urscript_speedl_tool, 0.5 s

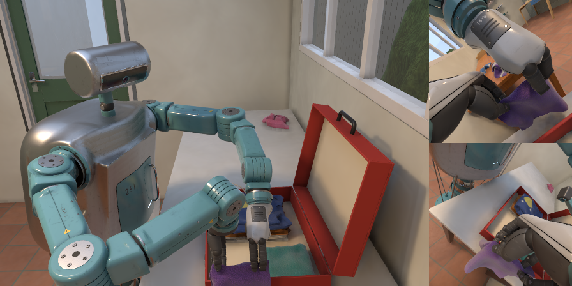R -16 582 661, 0 97 -25, -1 25 97, 0, tips 17 42 123, 24 57 126, 4 55 124. L 72 583 662, 0 99 -14, 0 14 99, 4, tips 18 -38 123, 21 -58 125, 4 -56 124. Base. Camera 749, -2 38 92, 100 5 0

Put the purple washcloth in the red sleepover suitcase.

speedl(in_tool([0.000, 0.105, 0.026, 0.07, 0.01, 0.01]), a=5) # right
rq_move(255) # right
set_thumb([-0.001, 0.002, 0.000]) # right
set_index([0.000, 0.000, 0.000]) # right
set_middle([0.000, 0.000, 0.000]) # right
speedl(in_tool([0.001, 0.100, 0.038, 0.03, 0.01, 0.00]), a=5) # left
rq_move(255) # left
set_thumb([0.000, 0.000, 0.000]) # left
set_index([0.000, 0.000, 0.000]) # left
set_middle([0.000, 0.000, 0.000]) # left
set_base([0.000, 0.000, 0.000])
